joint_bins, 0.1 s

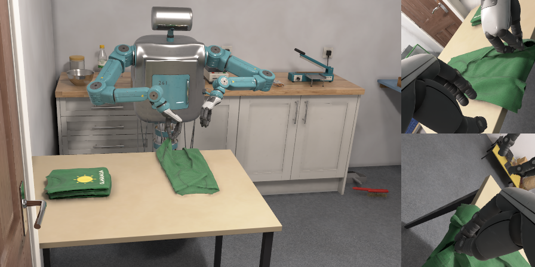R joints 69 31 -74 108 66 -66 -19, 449 -38 65, 16 -12 -98, 6 99 -11, 0, tips 14 41 125, 21 49 125, 3 47 126. L joints 65 58 -73 137 35 -58 48, 432 126 118, 16 -11 -98, -79 58 -19, 28, tips 15 -25 124, 21 -68 125, 4 -69 125. Torso joints 277. Base. Camera 2483 -382 856, -91 22 -35, 21 98 5

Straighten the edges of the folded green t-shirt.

129 122 127 123 128 125 130 0 128 128 128 128 128 128 128 128 128 128 128 128 128 128 128 128 76 128 128 128 128 128 128 128 128 128 128 128 128 128
